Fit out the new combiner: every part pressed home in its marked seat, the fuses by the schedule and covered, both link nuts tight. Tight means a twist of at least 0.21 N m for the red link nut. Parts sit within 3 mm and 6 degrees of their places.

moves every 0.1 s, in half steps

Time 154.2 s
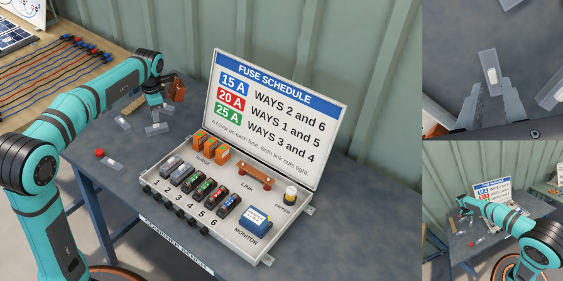C544 R447742524500600500465500594024

R498526499
R498540499
R498544499
R499540497
R499534497
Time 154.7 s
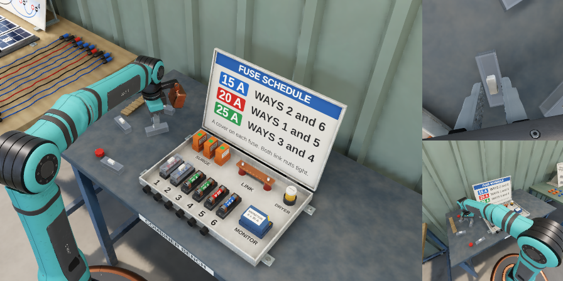C544 R447749525500600500465500594024

hold
hold
R500502500
hold
hold
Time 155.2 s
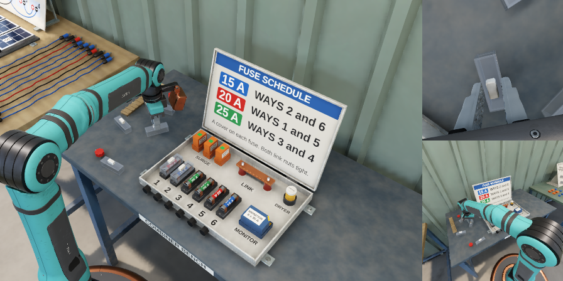C544 R447751525500600500465500594024

hold
R499498497500500500476
hold
hold
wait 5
R499494497
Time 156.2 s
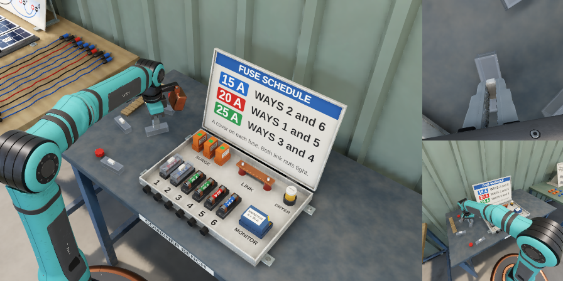C544 R447752525500600500465500594011

R499476497
R501450496500498500500
R508416486500496500500
R516394468500492500500
R530394439500488500500
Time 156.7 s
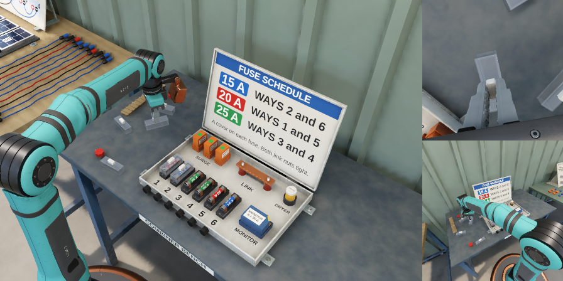C544 R449740522500600500462500593011

R545410413500484500500
R559442390500478500500
R566466374500472500500
R571486365498466499500
R572494362499462497500
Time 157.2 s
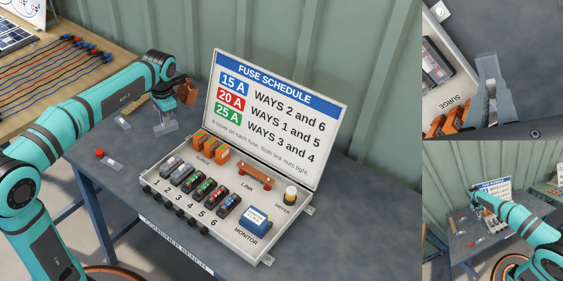C544 R460730501499600500448499585011

R573498362499462497500
R573500362499462497500
R574500361498466499500
R573504361498470499500
R570514367499476499500
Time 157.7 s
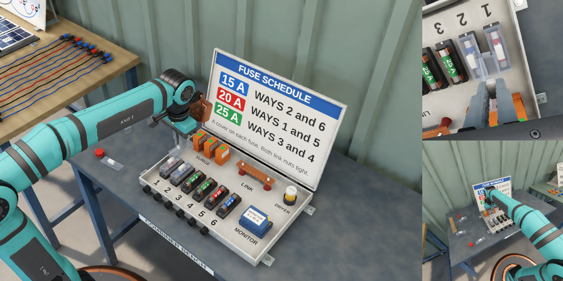C544 R474731475499600500429499571011

R564528378499482499500
R548540406499488499500
R532546437499492499500
R516536467
hold
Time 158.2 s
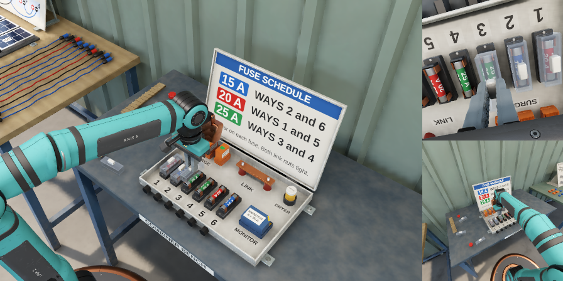C544 R482738460500600500424500566011

hold
hold
hold
R499508498
R499518498500498500500
R499526498
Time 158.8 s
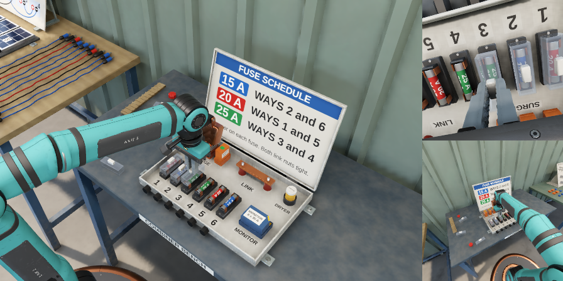C544 R482740460500600500424500565011

R499530498
R499528498
R499526498
R499526498
R497528500
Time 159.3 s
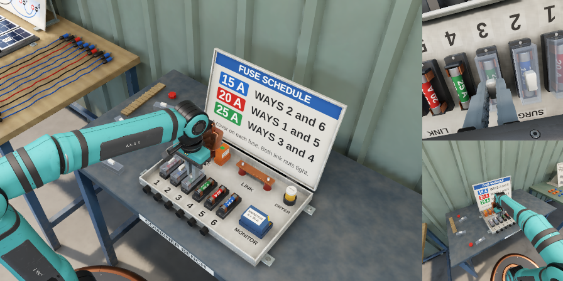C544 R482745460500600500424500565011

R499530498
R497536497
R499538498
R499534498
R499520498
R499504498
R497502497
hold
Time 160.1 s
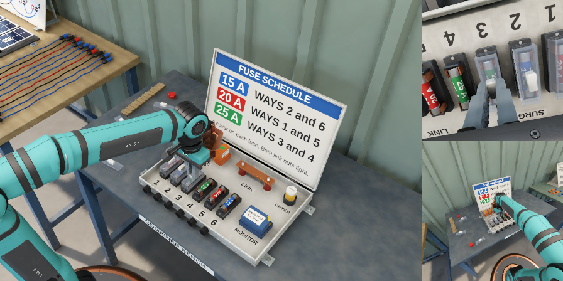C544 R482746460500600500424500565011

hold
hold
R497500497500500500513
R497498497
R499496498
R499490498
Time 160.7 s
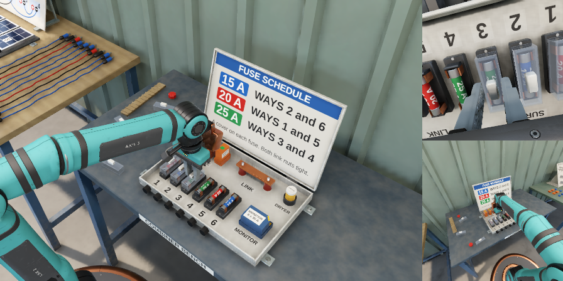C544 R482746460500600500424500565024

R497476503
R495460510500502500500
R486454536500514500500
R475456566500526500500
R464470598500540500500
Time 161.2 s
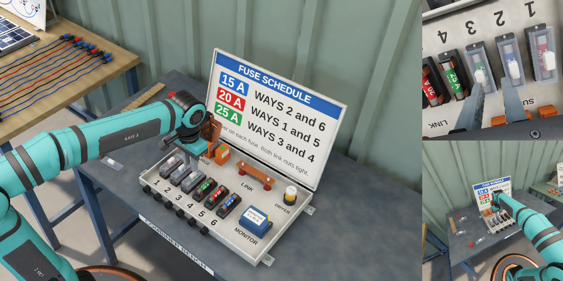C544 R480739466500600500429500571024

R456482619500546500500
R452490629501550501500
R450494632502552501500
R450496634502552501500
R449498634502554501500
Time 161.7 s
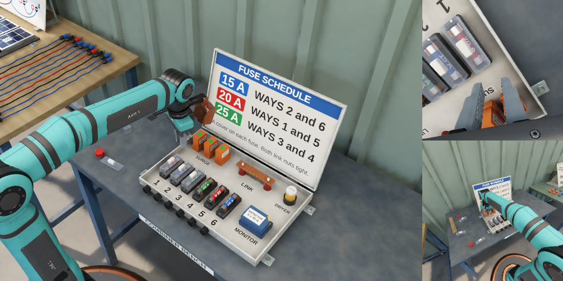C544 R472737490500600499456501590024

R449498634502554501500
R450498633502554501500
R450498633502552501500
R452498634500552500500
R452498635500552500500
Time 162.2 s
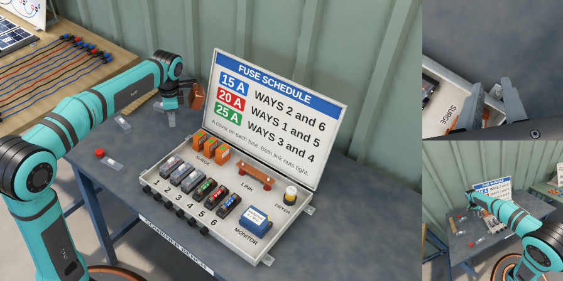C544 R463738516500600500490500599024

R453498635500552500500
R455498635502554500500
R457500634502554500500
R460502633502554500500
R464508627502550502500
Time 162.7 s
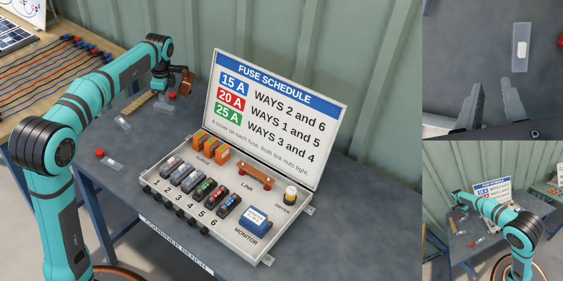C544 R455738542500600500525500597024

R473518600500542502500
R483526570501530502500
R490522538500518500500
hold
R498504505502504499500
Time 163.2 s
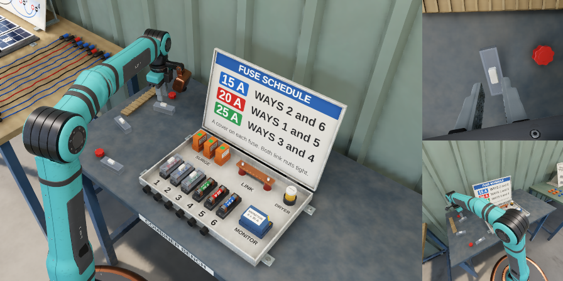C544 R452742554500600499541500591024

hold
hold
hold
R499512498
R499526498
R499540498
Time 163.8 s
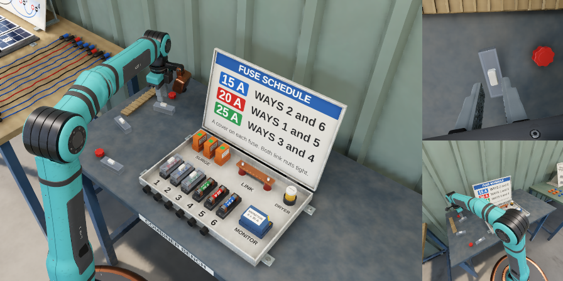C544 R452743554500600500542500591024

R500544500
R499540498
R499532498
R501520497
hold
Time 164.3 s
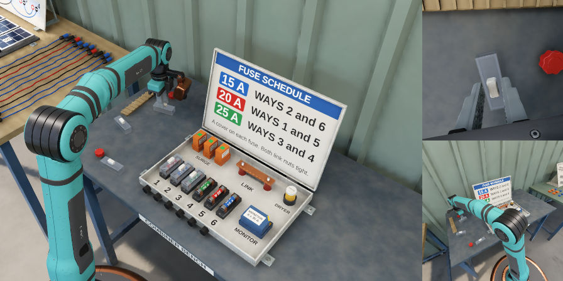C544 R452751554500600500541500591024

hold
hold
R499498498
hold
R499498498500500500476
hold
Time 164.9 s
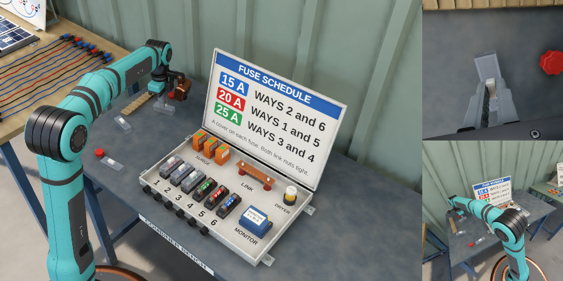C544 R452752554500600500542500591011

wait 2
R499494498
R499474498
R500450496500498500500
R503416483500492500500
R508394465500484500500
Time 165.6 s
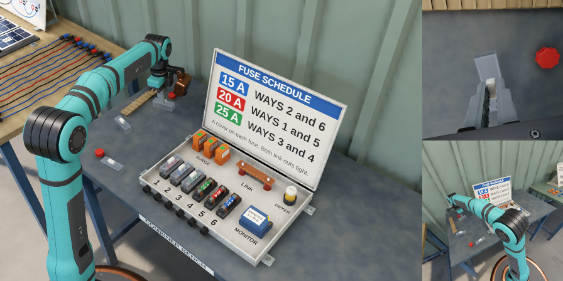C544 R452744553500600500540500592011

R518394433500474500500
R527410404500464500500
R535442378500456500500
R539468361500450500500
R542486353500448500500
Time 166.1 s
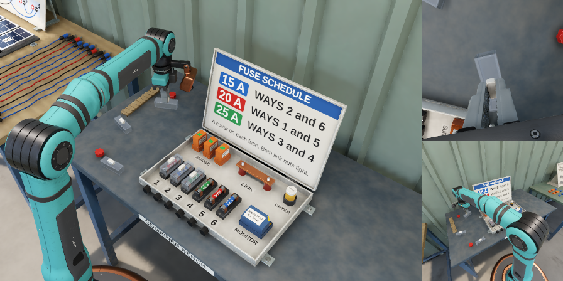C544 R458731534500600500515500599011

R543494349500448500500
R545496350500448500500
R545498350500446498500
R547498349498446498500
R548498350498446498500
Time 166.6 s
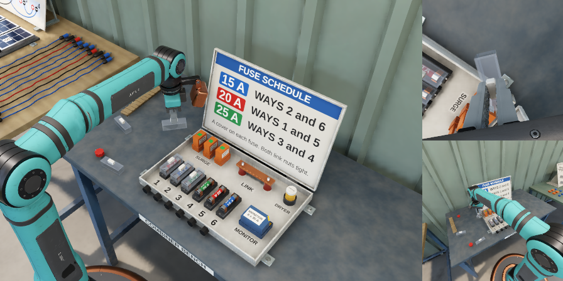C544 R467730505500600501480499598011

R551498350498446500500
R554498353498446500500
R559498355500446500500
R562498355499446497500
R567498357499448497500
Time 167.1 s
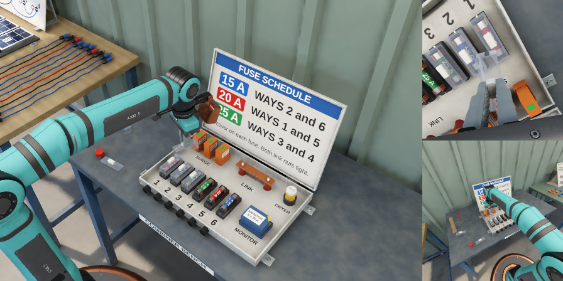C544 R478731478499600500447499585011

R569502360499448497500
R571512367498454499500
R566526379498462499500
R551540409499472499500
R534544440
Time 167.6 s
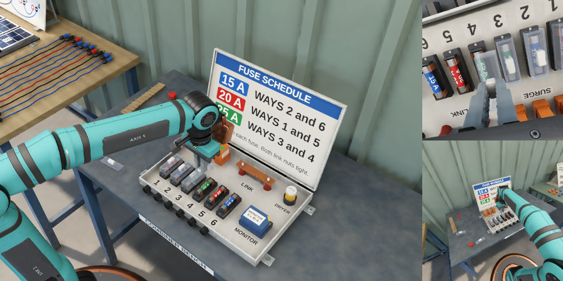C544 R490735455500600500426500567011

R517534468499490499500
R506520486
R500506494500498500500
hold
R499498498
hold
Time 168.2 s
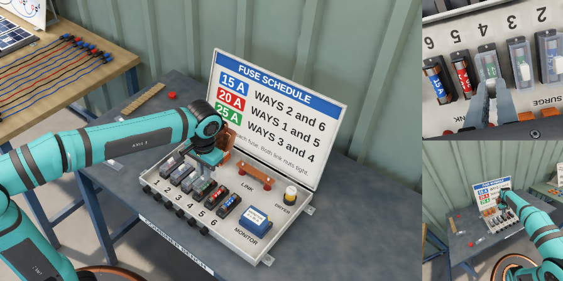C544 R492738452500600500424500565011

R499500498
R499508498
R499518498
R499526498
R499528498
R499526498
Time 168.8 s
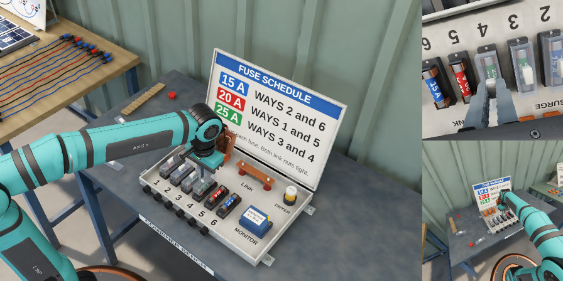C544 R492742452500600500424500565011

R497526500
R497526500
R497528500
R499530498
R499536498
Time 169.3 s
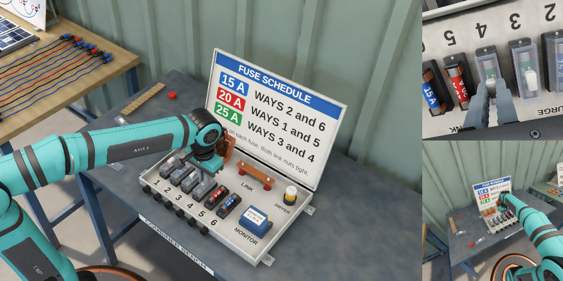C544 R492746452500600500424500565011

R499538498
R499534498
R499520498
R499506498
R499502498
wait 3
R497500497500500500513
R499498498
